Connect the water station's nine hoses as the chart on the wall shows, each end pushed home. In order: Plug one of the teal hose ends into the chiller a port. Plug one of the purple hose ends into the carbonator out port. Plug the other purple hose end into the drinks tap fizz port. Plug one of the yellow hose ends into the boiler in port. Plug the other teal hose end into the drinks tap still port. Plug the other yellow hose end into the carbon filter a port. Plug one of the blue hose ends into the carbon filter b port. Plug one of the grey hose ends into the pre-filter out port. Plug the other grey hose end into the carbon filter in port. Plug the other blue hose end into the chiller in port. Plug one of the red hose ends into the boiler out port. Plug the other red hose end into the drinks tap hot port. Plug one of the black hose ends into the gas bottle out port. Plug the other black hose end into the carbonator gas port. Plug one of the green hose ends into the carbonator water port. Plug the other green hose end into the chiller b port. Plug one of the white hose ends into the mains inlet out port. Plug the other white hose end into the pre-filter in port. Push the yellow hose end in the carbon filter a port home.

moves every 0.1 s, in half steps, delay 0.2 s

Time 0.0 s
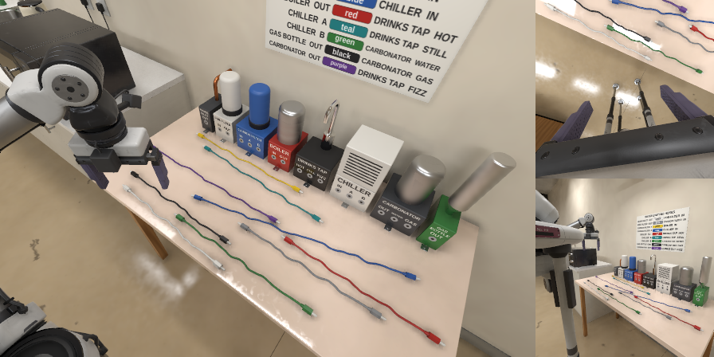C550 R433606333501600500600499503110e362590300

hold
R500494500
R500482500e500482500
R500466500e500464500
R500454500e500454500
R500446500e504452501
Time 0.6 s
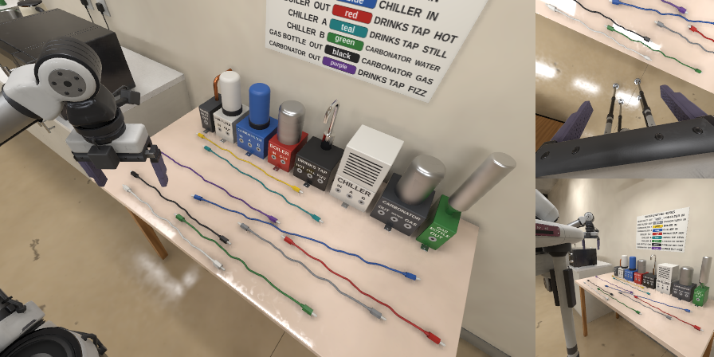C550 R433603333501600500600499503110e362588300

R500450500e502454501
R502456499e500456500
R500458500e500458500
R500462500e498460499
